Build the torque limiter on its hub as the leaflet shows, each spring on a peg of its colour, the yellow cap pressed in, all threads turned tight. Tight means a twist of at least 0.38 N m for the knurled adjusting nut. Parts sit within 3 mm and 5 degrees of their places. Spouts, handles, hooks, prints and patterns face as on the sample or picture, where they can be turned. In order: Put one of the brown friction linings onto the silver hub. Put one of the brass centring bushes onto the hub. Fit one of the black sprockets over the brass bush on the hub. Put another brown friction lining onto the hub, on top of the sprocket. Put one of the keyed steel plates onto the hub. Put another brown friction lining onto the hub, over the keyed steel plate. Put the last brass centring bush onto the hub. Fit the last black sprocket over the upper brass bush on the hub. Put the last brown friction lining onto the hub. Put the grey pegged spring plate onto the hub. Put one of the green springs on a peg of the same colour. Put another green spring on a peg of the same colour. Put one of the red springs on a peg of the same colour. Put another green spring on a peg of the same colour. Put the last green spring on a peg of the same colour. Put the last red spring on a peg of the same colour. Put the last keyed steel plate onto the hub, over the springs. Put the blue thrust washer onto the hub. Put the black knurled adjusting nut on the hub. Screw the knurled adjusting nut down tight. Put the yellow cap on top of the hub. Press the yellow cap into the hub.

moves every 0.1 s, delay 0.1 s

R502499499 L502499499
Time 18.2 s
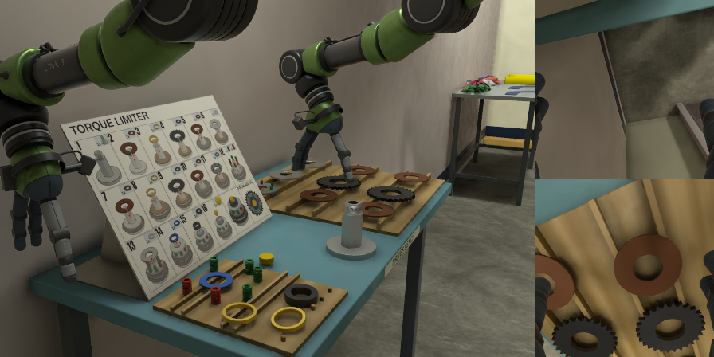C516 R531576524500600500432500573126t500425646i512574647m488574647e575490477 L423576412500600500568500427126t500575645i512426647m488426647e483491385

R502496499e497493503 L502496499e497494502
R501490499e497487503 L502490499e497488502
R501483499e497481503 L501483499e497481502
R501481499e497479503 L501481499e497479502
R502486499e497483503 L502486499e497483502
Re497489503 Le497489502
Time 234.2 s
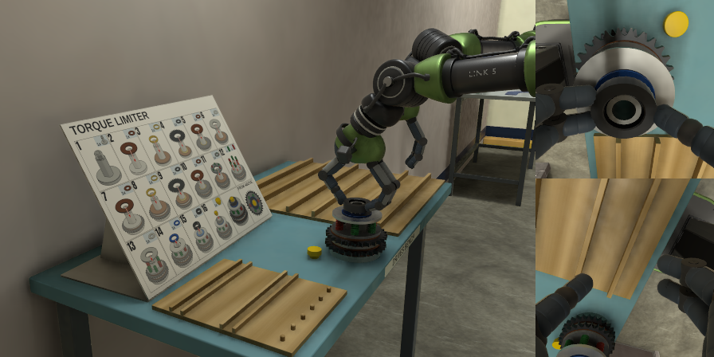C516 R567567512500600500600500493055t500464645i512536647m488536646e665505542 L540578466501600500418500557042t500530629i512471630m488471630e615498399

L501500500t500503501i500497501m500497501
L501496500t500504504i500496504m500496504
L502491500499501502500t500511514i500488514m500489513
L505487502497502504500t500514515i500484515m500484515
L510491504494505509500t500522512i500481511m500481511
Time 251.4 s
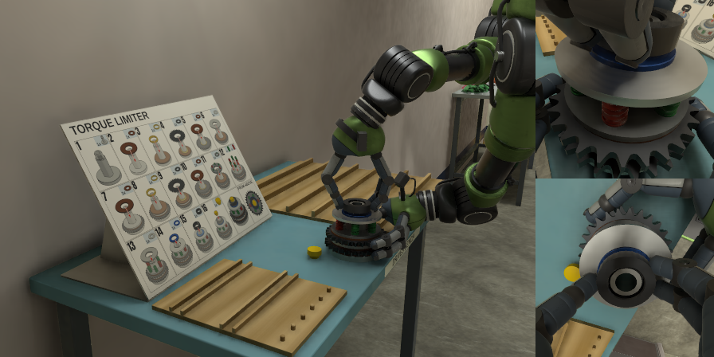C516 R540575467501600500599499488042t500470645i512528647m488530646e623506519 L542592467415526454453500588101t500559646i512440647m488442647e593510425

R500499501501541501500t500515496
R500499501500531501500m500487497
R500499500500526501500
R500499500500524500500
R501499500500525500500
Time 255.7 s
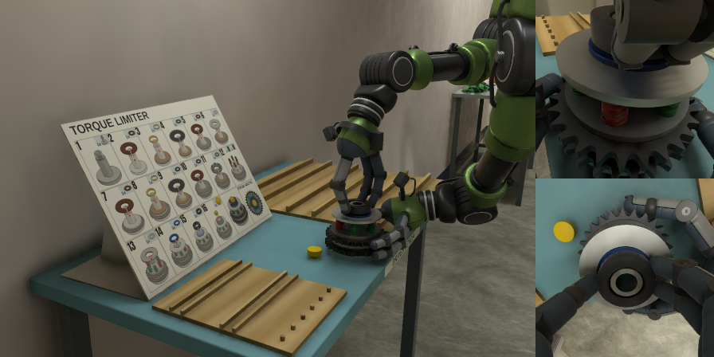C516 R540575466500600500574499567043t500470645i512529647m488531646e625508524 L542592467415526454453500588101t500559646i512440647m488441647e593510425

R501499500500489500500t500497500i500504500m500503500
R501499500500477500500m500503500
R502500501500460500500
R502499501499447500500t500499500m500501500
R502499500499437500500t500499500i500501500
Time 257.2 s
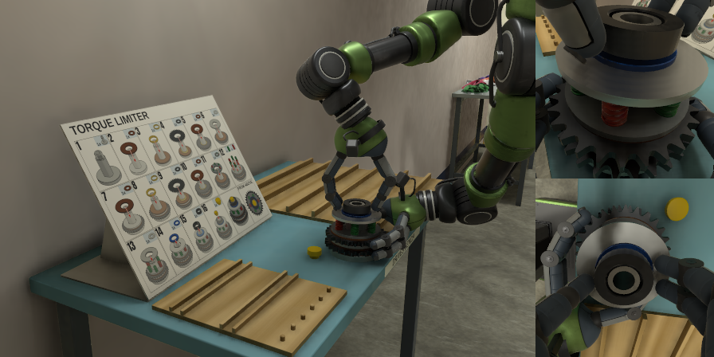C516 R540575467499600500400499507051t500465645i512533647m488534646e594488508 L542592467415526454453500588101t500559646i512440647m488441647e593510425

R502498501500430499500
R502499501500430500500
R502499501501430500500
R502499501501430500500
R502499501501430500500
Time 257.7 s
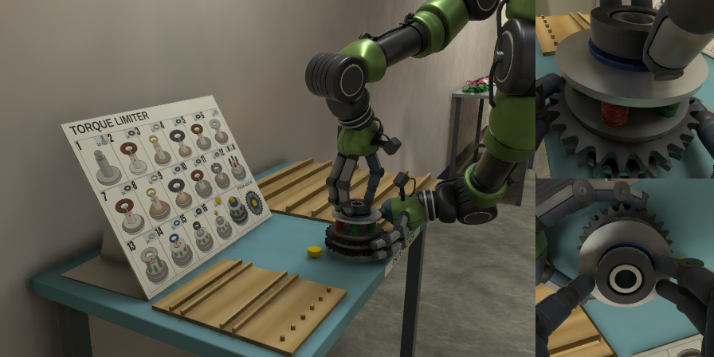C516 R540575467500600499440499420051t500465645i512533647m488534646e594485500 L542592467415526454453500588101t500559646i512440647m488441647e593510425

R501499501501430500500
R501499501501431500500
R501499501501430500500
R501499501501430501500
R501499501500430501500
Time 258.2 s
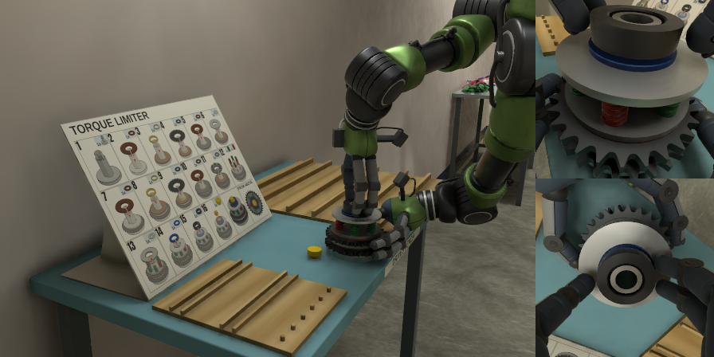C516 R540575467501600500535499406051t500465645i512533647m488534646e609496505 L542592467415526454453500588101t500559646i512440647m488441647e593510425

R501499501500430501500
R501499501500430501500
R502499501500430501500
R501499500500431501500
R501499500500432501500
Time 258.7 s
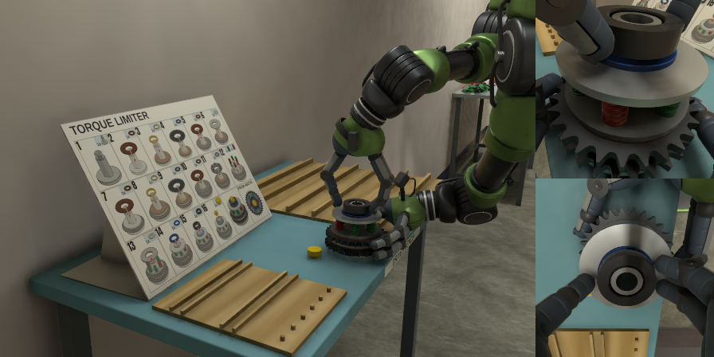C516 R540575467502600500598499478051t500465645i512533647m488534646e622505518 L542592467415526454453500588101t500559646i512440647m488441647e593510425

R500499500499439501500
R500499500499449502500
R499499500499466502500
hold
hold
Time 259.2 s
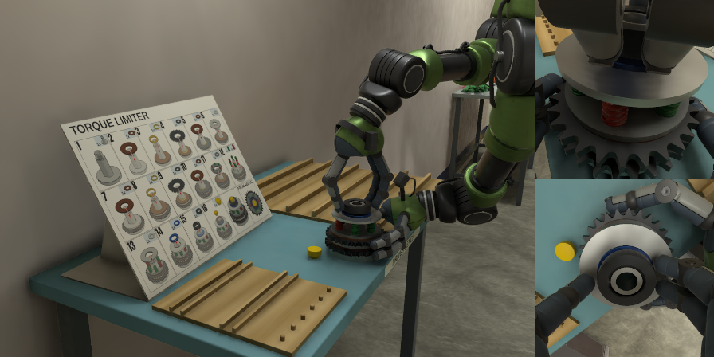C516 R540575466500600500591500541051t500465645i512533647m488534646e626507523 L542592467415526454453500588101t500559646i512440647m488441647e593510425

hold
R502499501
hold
Lt500483502i500512501
Rt500505500i500495500m500495500
R501500500
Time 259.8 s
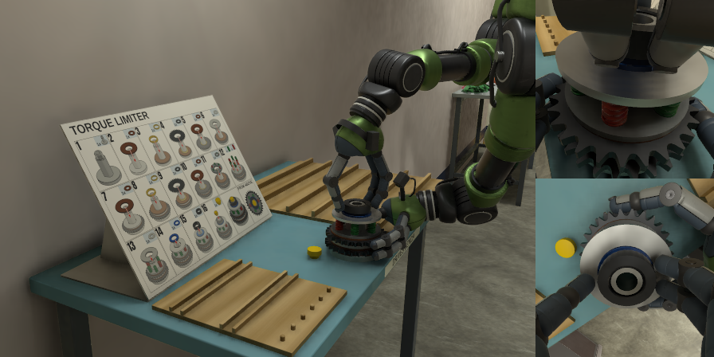C516 R540575467500600500590500543051t500465645i512533647m488534646e626508524 L542592467415526454453500588101t500559646i512440647m488441647e593510425

R501501500500505499500i500495500
R501501500500515499500t500499500i500499500m500499500
R502500501500530499500t500505499i500496499m500496499
R502500501500547500500t500511497i500491498m500491498
R501500501501560501500t500516496i500488497m500488497
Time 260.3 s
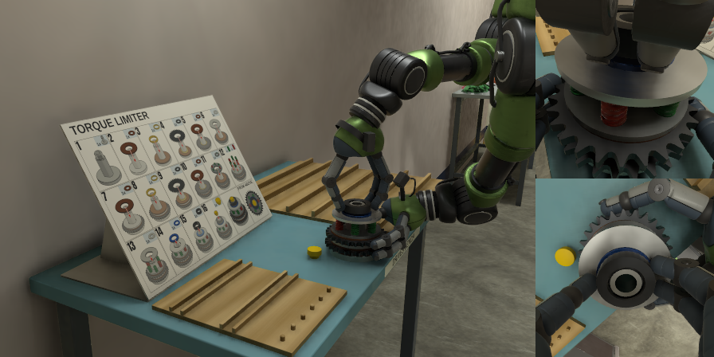C516 R540575467501600500597499524044t500469645i512529646m488530646e625507523 L542592467415526454453500588101t500558646i512439647m488441647e593510425

R501499501501567501500m500489498
R500499501501570501500t500516496m500489498
R500499501501570501500m500488498
R500499501501570501500i500489498
R501499501501570501500t500514496
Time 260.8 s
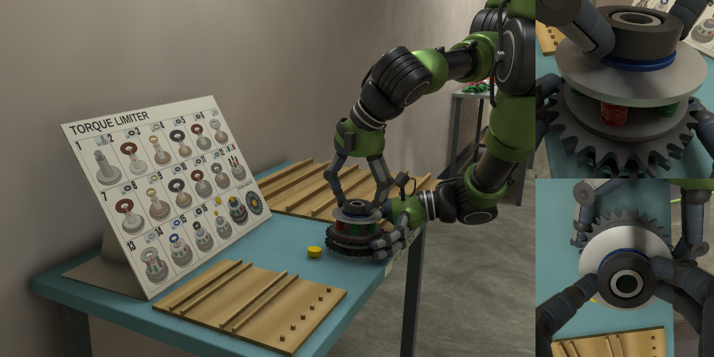C516 R541575467501600499570499429041t500471645i512529646m488530646e616501511 L542592467415526454453500588101t500558646i512439647m488441647e593510425

R501499500501570501500
R501499501501570500500
R501499501501570500500
R501499501501570499500
R501499501501571499500
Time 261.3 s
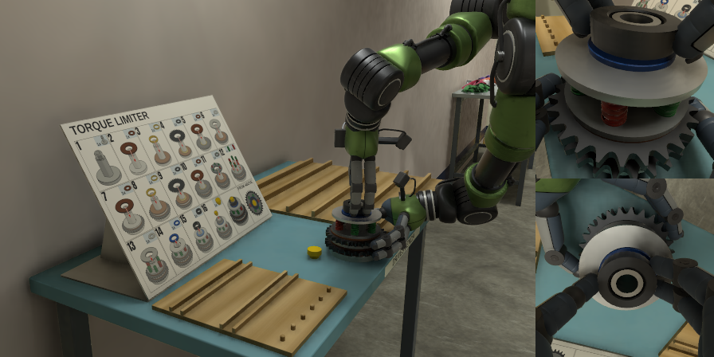C516 R541575467500600499479499402041t500471645i512529646m488530646e600490501 L542592467415526455453500588101t500558646i512440647m488441647e593510425

R501499501500571499500
R501499501500571499500
R501499502500571499500
R501499502500571499500
R501499501500571499500
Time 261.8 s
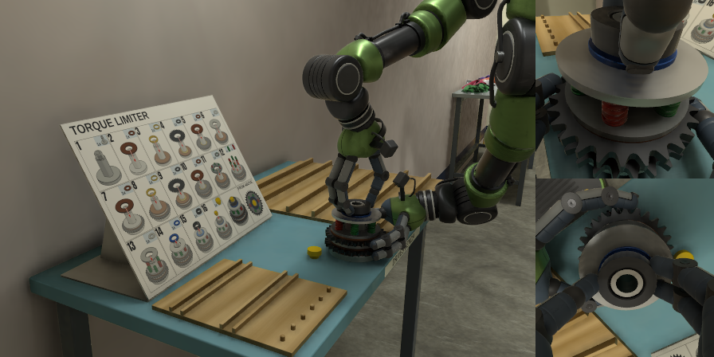C516 R541575466499600500410499455041t500471645i512529646m488530646e592484501 L542592467415526455453500588101t500559646i512440647m488441647e593510425

R501499501500571499500
R501499501499571499500
R502499501499571500500
R502499501498571500500
R502499500498571500500
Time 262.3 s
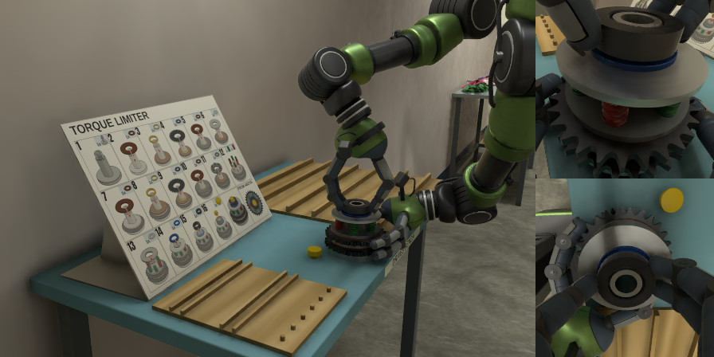C516 R541575466499600502419498559041t500471645i512528646m488530646e600495514 L542592467415526455453500588101t500559646i512440647m488441647e593510425

R502499500498571500500
R502499500498571500500
R502499500498571500500
R501499500499571501500
R501499500499571501500
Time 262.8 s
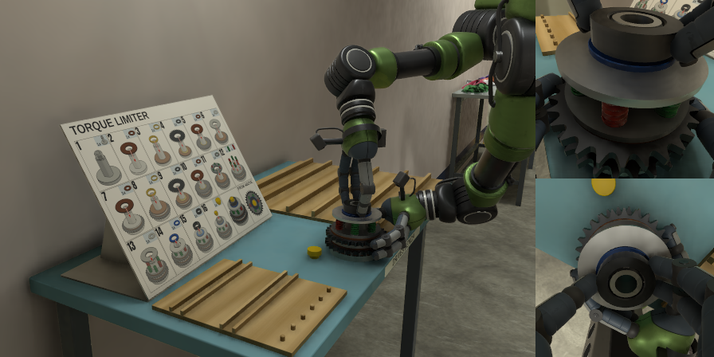C516 R540575467501600502496498600041t500470645i512528646m488529646e613503522 L542592467415526454453500588101t500559646i512440647m488441647e593510425

R501499500499566502500
R501499499498558502500
R501499499498543503500
R501499498498526502500
hold
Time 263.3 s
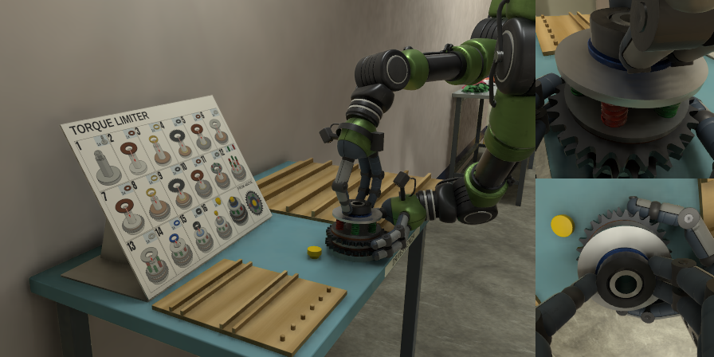C516 R540575467501600501572499569041t500470645i512528646m488529646e625507525 L542592467415526454453500588101t500558646i512440647m488441647e593510425

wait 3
R501498499t500512498i500492498m500490498
Rt500505499i500497499m500496499
Rt500499500i500501500m500501500
R501498500500498501500t500498500i500502500m500502500
R502498500500489501500t500497500i500503500m500503500
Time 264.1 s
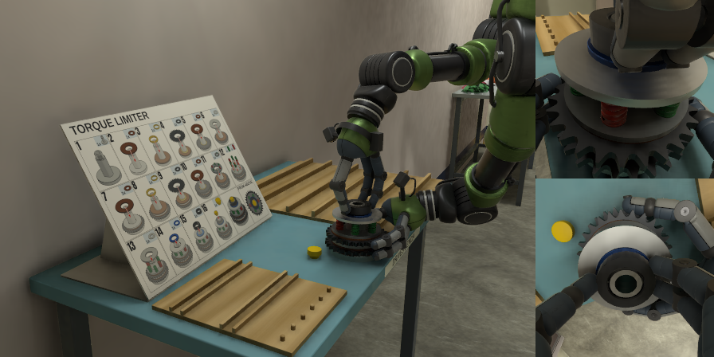C516 R540575467501600500574499567044t500469645i512529647m488531646e625508525 L542592467415526454453500588101t500558646i512439646m488441647e593510425

R502498500500477500500t500497500m500503500
R502499500500460500500i500502500m500502500
R501499500499447500500
R501499500499437500500
R501499499499432500500
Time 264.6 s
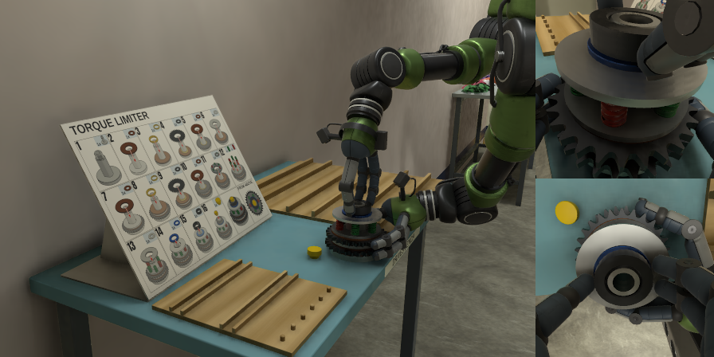C516 R541575467501600501545498589050t500466645i512532647m488533646e622507524 L542592467415526454453500588101t500558646i512439646m488441647e593510425

R501499499499430500500
R501499500498430500500t500501500i500502500
R501498500498430499500
R502498500499430499500t500500501
R502498500499430499500
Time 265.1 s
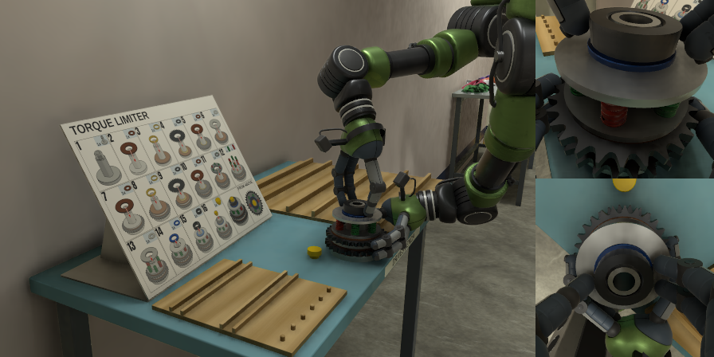C516 R541575467500600501451499587050t500466645i512533647m488533646e608501519 L542592467415526454453500588101t500558646i512439646m488441647e593510425

R502499501500430499500t500499500
R502498501500430499500
R502498501500430499500
R502498501500430499500
R502498501500431500500
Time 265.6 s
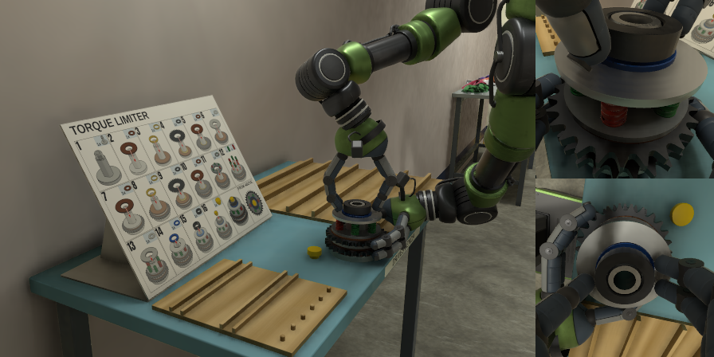C516 R541575467500600500400500506051t500465645i512533647m488533646e594488508 L542592467415526454453500588101t500558646i512439646m488441647e593510425

R502498501500431500500
R502499501500430500500
R502499501501430500500
R502499501501430500500
R501499501501430500500
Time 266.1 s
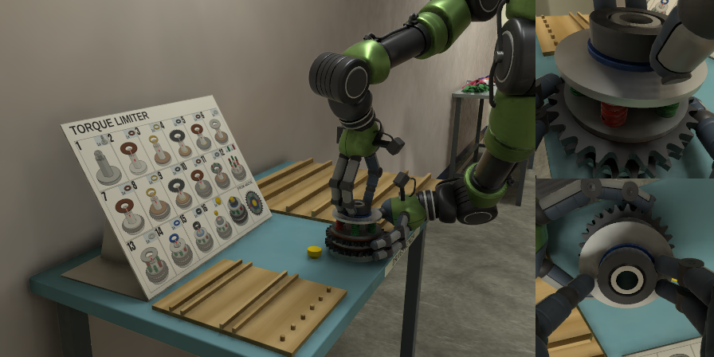C516 R541575467500600499440499420051t500465645i512533647m488533646e595485500 L542592467415526454453500588101t500558646i512439646m488441647e593510425

R501499501501430500500
R501499501500430500500
R501499501500430501500
R501499501500430501500
R501499501500430501500
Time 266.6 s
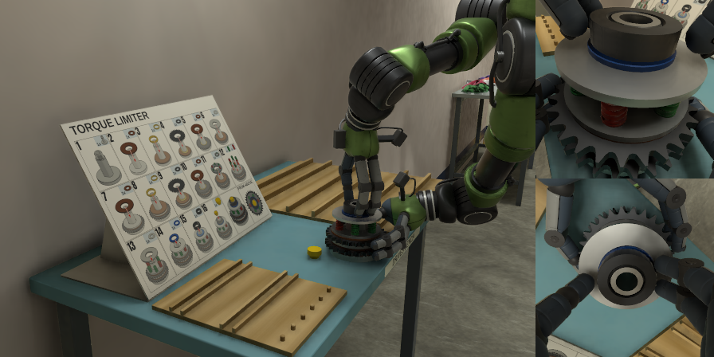C516 R540575467501600499534499406051t500465645i512533647m488533646e609497506 L542592467415526454453500588101t500558646i512439646m488441647e593510425

R501499501500430501500
R501499500500430501500
R501499500500430501500
R501499500500432501500
R500499501499439502500
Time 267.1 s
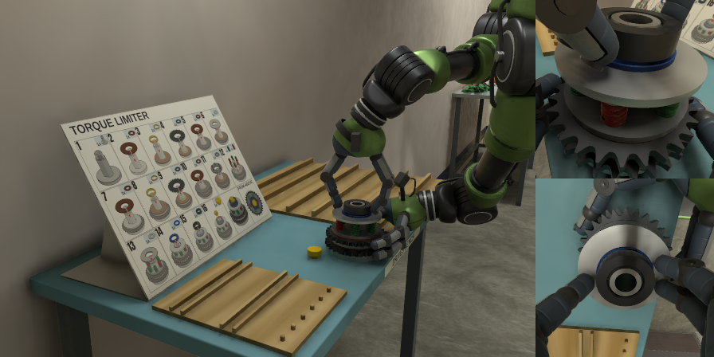C516 R541575467502600500599498488051t500465645i512533647m488533646e624506520 L542592467415526454453500588101t500558646i512439646m488441647e593510425

R500499500499449502500
R499499500499466502500
R500499500499482501500
hold
hold
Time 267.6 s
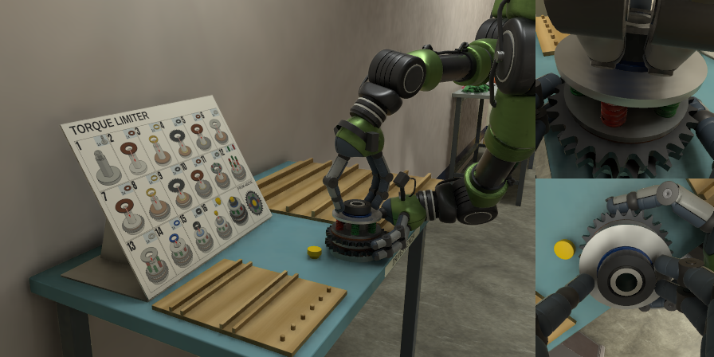C516 R540575466500600500591500542051t500465645i512533647m488533646e626508524 L542592467415526454453500588101t500558646i512439646m488441647e593510425

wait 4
R502499501
hold
hold
hold
R501500500t500503500i500497500m500497500
R500501500500502500500t500505500i500495500m500495500
R500501500500511500500
